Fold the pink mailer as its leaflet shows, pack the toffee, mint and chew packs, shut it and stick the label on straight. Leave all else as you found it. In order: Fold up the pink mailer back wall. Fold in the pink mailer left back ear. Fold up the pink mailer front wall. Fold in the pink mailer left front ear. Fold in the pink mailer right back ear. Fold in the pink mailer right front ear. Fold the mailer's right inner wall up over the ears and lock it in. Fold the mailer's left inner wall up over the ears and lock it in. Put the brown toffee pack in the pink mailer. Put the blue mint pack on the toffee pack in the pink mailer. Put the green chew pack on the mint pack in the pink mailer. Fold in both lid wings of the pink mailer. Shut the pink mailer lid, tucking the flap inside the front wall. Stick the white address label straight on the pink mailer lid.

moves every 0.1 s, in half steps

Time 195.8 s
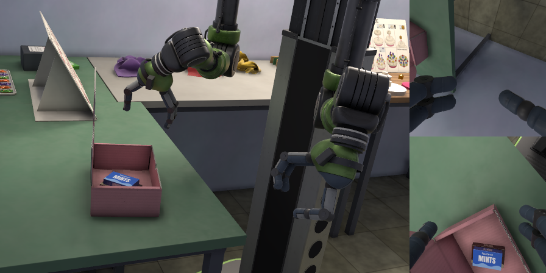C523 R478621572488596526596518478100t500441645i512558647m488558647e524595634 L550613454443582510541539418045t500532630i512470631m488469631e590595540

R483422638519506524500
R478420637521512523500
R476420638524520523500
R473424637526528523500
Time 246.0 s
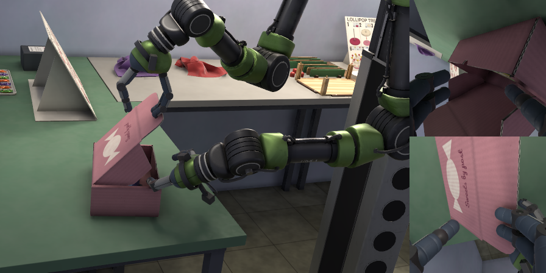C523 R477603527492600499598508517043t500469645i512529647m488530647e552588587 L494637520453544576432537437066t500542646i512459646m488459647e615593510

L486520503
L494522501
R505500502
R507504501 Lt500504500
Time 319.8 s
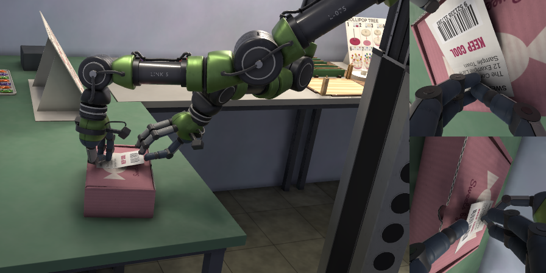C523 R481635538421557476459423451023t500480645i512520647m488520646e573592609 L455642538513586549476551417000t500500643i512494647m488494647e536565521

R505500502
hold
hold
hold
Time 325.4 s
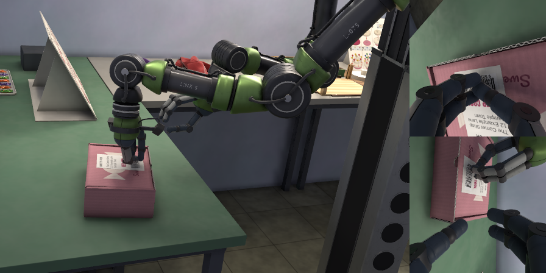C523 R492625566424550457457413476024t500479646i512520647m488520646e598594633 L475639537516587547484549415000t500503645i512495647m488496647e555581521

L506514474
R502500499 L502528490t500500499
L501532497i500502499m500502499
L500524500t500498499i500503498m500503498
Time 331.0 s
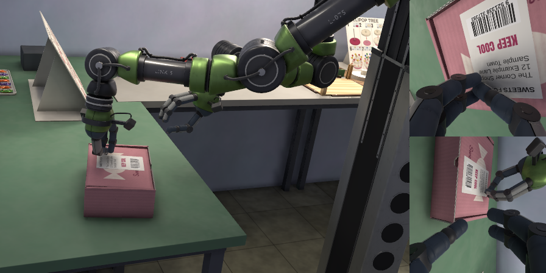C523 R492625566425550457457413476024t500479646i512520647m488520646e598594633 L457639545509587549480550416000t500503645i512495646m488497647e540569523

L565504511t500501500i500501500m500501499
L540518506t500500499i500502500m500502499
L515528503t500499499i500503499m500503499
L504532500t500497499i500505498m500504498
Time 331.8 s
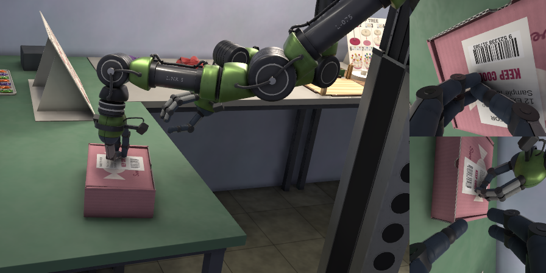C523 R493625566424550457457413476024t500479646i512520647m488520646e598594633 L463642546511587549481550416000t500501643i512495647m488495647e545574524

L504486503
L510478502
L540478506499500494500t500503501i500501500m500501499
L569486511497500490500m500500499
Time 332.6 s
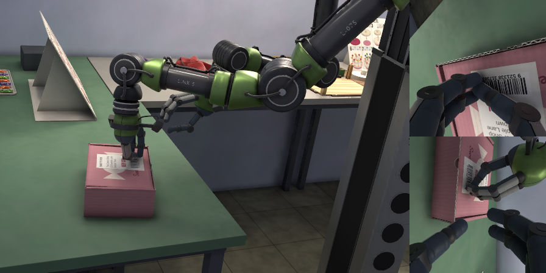C523 R492625566424550457457413476024t500479646i512520647m488520646e598594633 L473641547516587547484549415000t500503644i512495647m488496647e552579524

L500524500t500499499i500503498m500503498
Lt500496499i500506497m500510497
Lt500499500i500505498m500509498
hold
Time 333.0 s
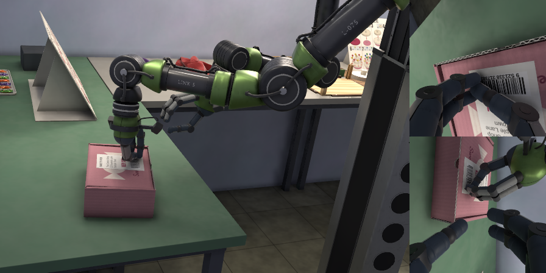C523 R493625566424550457457413476024t500479646i512520647m488520646e598594633 L473642547515586548483550415000t500500643i512494647m488494647e552579524

hold
L503510501
L503500501
L503488501
L503472501
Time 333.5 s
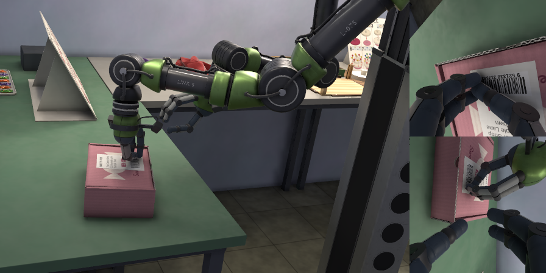C523 R492625566424550457457413476024t500479646i512520647m488520646e598594633 L473641547516587547484550415000t500502644i512495647m488496647e552579524

L503452501
L503438501500500500500t500503501i500501500m500500499
L504452500
L503472501t500501501
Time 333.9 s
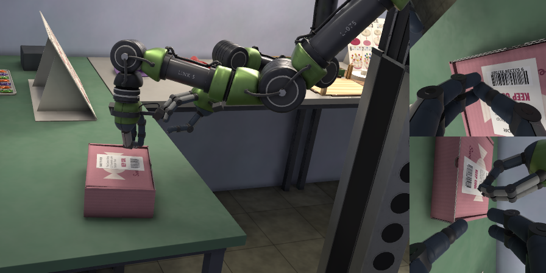C523 R492625566424550457457413476024t500479646i512520647m488520646e598594633 L473633547516587547484550415000t500503645i512495647m488496647e553579524

Lt500499500i500503499m500502499
L500496500t500498499i500503498m500503498
Lt500500499i500502499m500502499
Lt500501500i500501499m500501499
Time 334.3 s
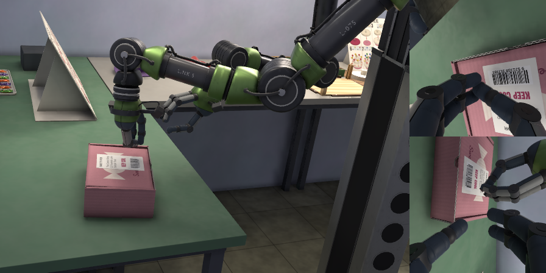C523 R492625566424550457457413476024t500479646i512520647m488520646e598594633 L473633547516587547484550415000t500503644i512496647m488496647e552579524

Rt500496500i500504500m500504500 L503494496t500502501
R505494502t500487500i500513500m500512500 L504474482502502504500t500512503i500490502m500490502
R506490503t500480500i500520500m500520500 L504452466504502507500t500529503i500477502m500477502
R506486503t500476500i500524500m500524500 L505436454505502509500t500539501i500464501m500464501
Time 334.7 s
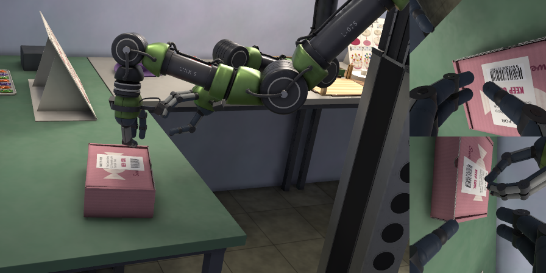C523 R493624566425550457457413476053t500464646i512534647m488534647e598594633 L473628544514586548482550415023t500522647i512482649m488482648e553580523

R507484505 L507432449505502509500
R507484505 L508442443505502509500t500521498i500478498m500478498
R507484505 L506454440504504507500i500487498m500487498
R507484505 L506464435503504505500
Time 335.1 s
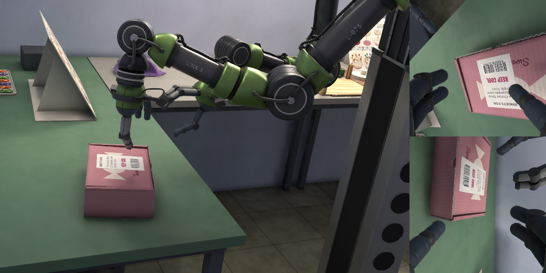C523 R494622567424550457457413475079t500451646i512547647m488547647e599594634 L474619535511586550478551417076t500548646i512454647m488455647e555581519

R507484505 L506468435505502504500m500496499
R507484505 L506468435505502504500
R507484505 L508470434503502505500m500499500
R507484505 L508474430503502505500
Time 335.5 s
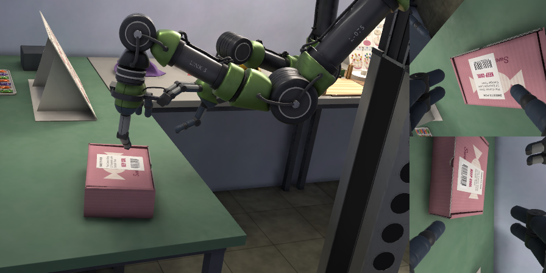C523 R494619568425550457457413475080t500451646i512548647m488548647e599594634 L474613524509585552476553418080t500549646i512452647m488452647e556582515

R507484505 L507478428502502504500
R507484505 L506482426502504504500
R507486505 L506482431
R506488503 L505488450
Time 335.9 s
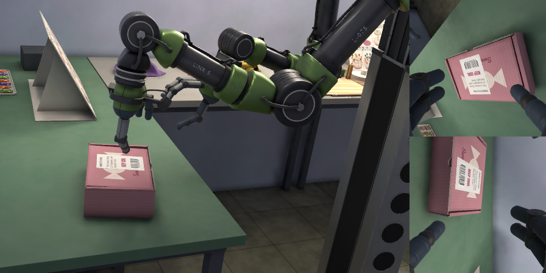C523 R495617568424550457457413475080t500451646i512548647m488548647e600594634 L475611513509584553474553419080t500549646i512452647m488452647e556581510

hold
hold
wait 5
R504498500
hold
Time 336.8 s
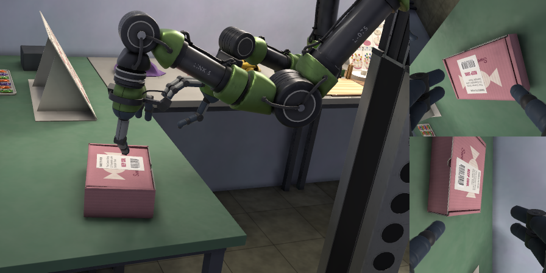C523 R496616569424550457457413475080t500451646i512548647m488548647e600594635 L475610510509585553474553419080t500549646i512452647m488452647e556581509

hold
hold
hold
hold
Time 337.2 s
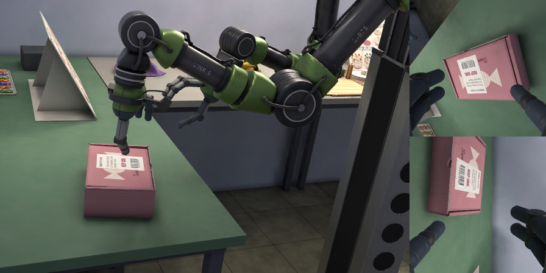C523 R496616569424550457457413475080t500451646i512548647m488548647e600594635 L475610510509585553474553419080t500549646i512452647m488452647e556581509

hold
hold
hold
hold
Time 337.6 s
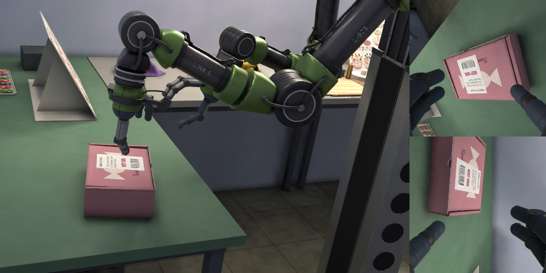C523 R496616569424550457457413475080t500451646i512548647m488548647e600594635 L475610510509585553474553419080t500549646i512452647m488452647e556581509

done
